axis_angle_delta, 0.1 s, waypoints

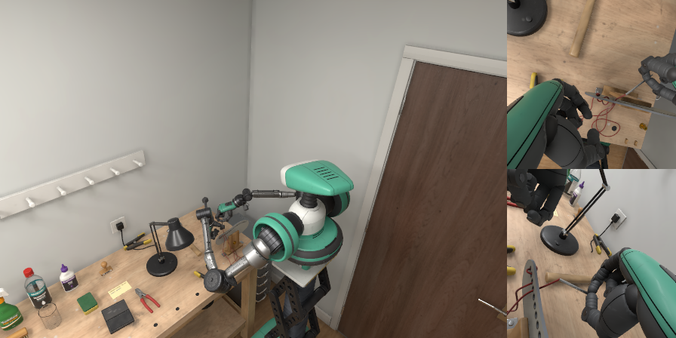R 505 69 188, 8 27 -96, 57 78 27, 0, tips 17 38 106, 19 51 107, 7 45 63, -10 42 56, -22 42 51. L 410 150 235, -31 -73 -61, -57 -36 73, 7, tips 17 -31 106, 18 -62 108, 7 -44 74, -10 -40 66, -21 -39 59. Base. Camera -566 968 1406, 58 -62 -52, -72 -70 3

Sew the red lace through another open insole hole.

right position: 0.3 -1.8 2.0; rotation: 0.20 0.01 -0.98 16.8; thumb: 0.2 1.5 -1.0; index: 0.3 -1.3 -1.0; middle: 0.0 0.0 0.0; ring: 0.0 0.0 0.0; little: 0.0 0.0 0.0
left position: 3.2 0.3 1.5; rotation: 0.38 -0.37 -0.85 16.7; thumb: 0.0 0.0 0.0; index: -0.1 0.0 0.0; middle: 0.0 0.0 -0.1; ring: 0.0 0.0 0.0; little: 0.0 0.0 -0.1
base: 0.0 0.0 0.0
